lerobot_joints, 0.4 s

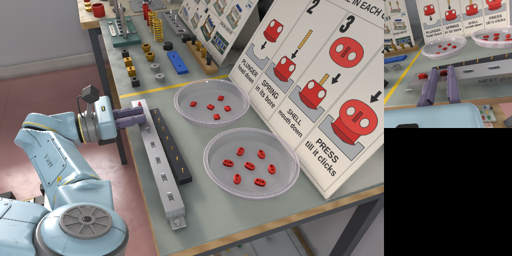R joints 28 103 66 133 31 -139 151, 542 158 34, 100 1 -2, 1 -100 2, 20. Torso joints 496. Base. Camera 499 -358 445, 22 72 -66, 95 -31 -2
{"j1.pos": 28.3, "j2.pos": 103.0, "j3.pos": 65.6, "j4.pos": 132.8, "j5.pos": 31.2, "j6.pos": -139.2, "j7.pos": 151.2, "grip.pos": 28, "t1.pos": 496.0, "forward.pos": 0.0, "left.pos": 0.0, "turn_left.pos": 0.0}

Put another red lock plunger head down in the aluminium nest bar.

{"j1.pos": 28.5, "j2.pos": 102.8, "j3.pos": 66.9, "j4.pos": 133.5, "j5.pos": 32.3, "j6.pos": -139.2, "j7.pos": 150.4, "grip.pos": 28, "t1.pos": 496.1, "forward.pos": 0.0, "left.pos": -0.2, "turn_left.pos": 0.0}
